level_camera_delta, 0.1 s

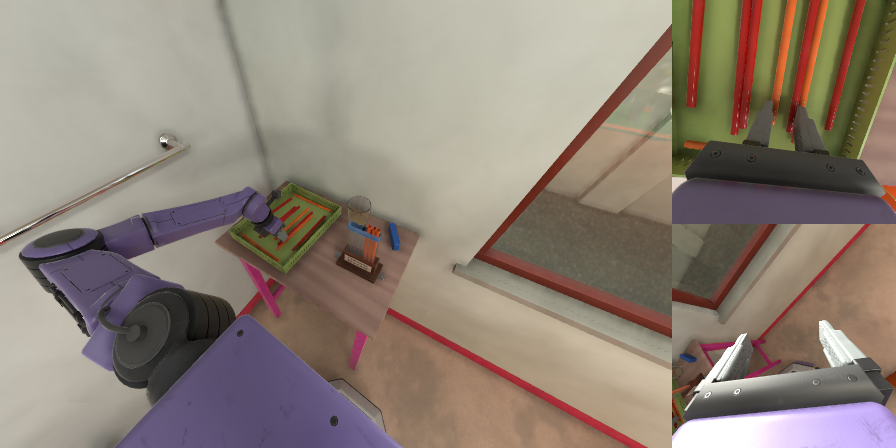R 535 365 -149, 38 81 44, 43 27 -86, 94. L -201 627 495, 17 96 23, 82 -1 -57, 32. Base. Head 35 49. Camera 657, 0 75 66, 100 0 0

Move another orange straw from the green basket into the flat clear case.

R500500500 L498495500500500500499 B500500500
